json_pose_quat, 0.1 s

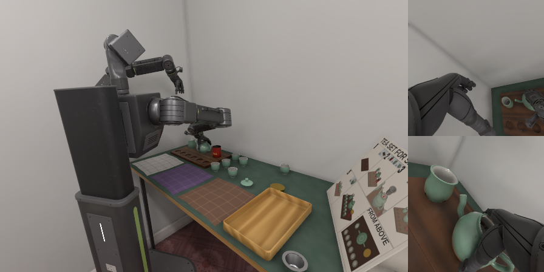R 606 -137 44, 0 0 -100, 96 -27 0, 81, tips 11 -7 103, 18 101 96, 3 95 103, -11 93 101, -24 90 83. L 569 -17 439, 0 0 -100, -100 0 0, 81, tips 13 10 103, 18 -89 104, 3 -90 105, -11 -90 102, -24 -88 86. Base. Camera -581 -550 483, 91 31 -27, 30 -95 -6
{"right": {"position": [0.606, -0.137, 0.044], "rotation": [0.000, 0.797, 0.604, -0.001], "gripper": 0.081, "thumb": [0.011, -0.007, 0.103], "index": [0.018, 0.101, 0.096], "middle": [0.003, 0.095, 0.103], "ring": [-0.011, 0.093, 0.101], "little": [-0.024, 0.090, 0.083]}, "left": {"position": [0.569, -0.017, 0.439], "rotation": [0.000, 0.707, -0.707, -0.002], "gripper": 0.081, "thumb": [0.013, 0.010, 0.103], "index": [0.018, -0.089, 0.104], "middle": [0.003, -0.090, 0.105], "ring": [-0.011, -0.090, 0.102], "little": [-0.024, -0.088, 0.086]}, "base": [0.000, 0.000, 0.000]}

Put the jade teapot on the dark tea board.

{"right": {"gripper": 0.078, "thumb": [0.012, 0.000, 0.104], "index": [0.017, 0.101, 0.096], "middle": [0.003, 0.089, 0.104], "ring": [-0.011, 0.091, 0.102]}, "left": {"position": [0.568, -0.017, 0.439], "rotation": [-0.001, 0.707, -0.707, -0.001]}}
